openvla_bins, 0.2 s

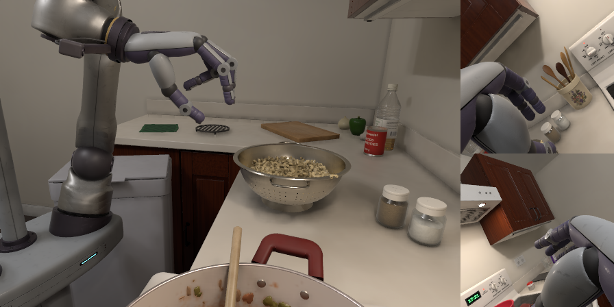R -349 -74 322, 91 31 -26, -21 -19 -96, 106, tips 16 -12 136, 28 115 137, 5 116 138, -18 116 134. L -28 -76 469, 53 80 29, -85 49 20, 40, tips 16 -23 137, 25 -80 138, 5 -80 138, -11 -30 88. Camera 342, 2 -96 -29

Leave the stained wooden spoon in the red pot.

128 128 128 128 128 128 255 128 128 128 128 128 128 128 128 128 128 128 128 128 117 164 115 130 128 95 128 128 128 128 128 128 128 128 128 128 128 128
